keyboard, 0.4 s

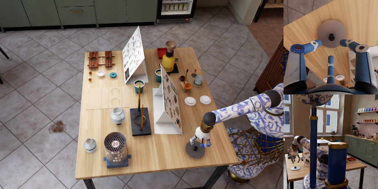R 384 1237 676, -1 100 0, -71 0 71, 56, tips 0 -36 147, 31 18 146, -31 18 146. Base. Camera 2106, 2 76 65, 100 -2 0

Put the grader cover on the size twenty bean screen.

> a2 f13
